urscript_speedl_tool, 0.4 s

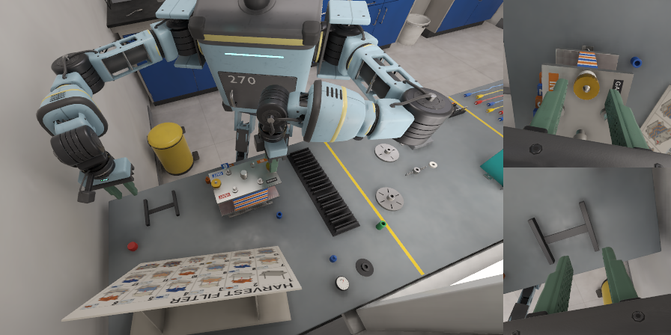R -381 567 319, 0 100 0, -97 0 -26, 33. L 37 548 404, 0 100 0, 22 0 -98, 42. Base. Camera 726, -3 82 57, 100 4 0

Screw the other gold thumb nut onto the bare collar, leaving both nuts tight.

speedl(in_tool([0.000, 0.000, 0.000, 0.00, 0.00, 0.00]), a=5) # right
rq_move(179) # right
speedl(in_tool([-0.096, 0.010, -0.029, 0.00, -0.01, -1.40]), a=5) # left
rq_move(159) # left
set_base([0.000, 0.000, 0.000])
